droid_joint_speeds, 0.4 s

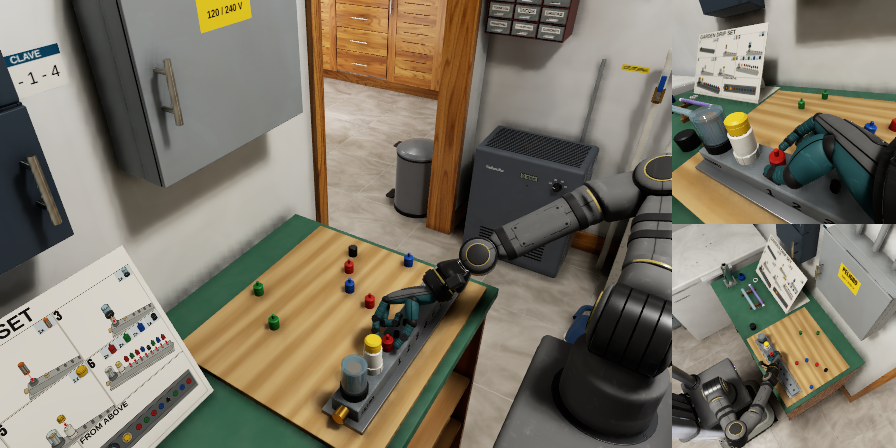R joints 94 66 75 139 -35 11 9, 401 65 893, -8 74 -67, 100 8 -3, 15, tips 14 21 104, 12 59 105, 5 37 54. Torso joints 532. Base. Camera 113 639 1579, 47 -68 -57, -83 -55 -2

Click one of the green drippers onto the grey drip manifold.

[0.04, -0.05, 0.14, -0.01, 0.07, 0.07, 0.06, 0.75, -0.002, 0.003, 0.000, 0.000, 0.000, 0.000, 0.000, 0.000, 0.010, 0.000, 0.000, 0.000, 0.000]
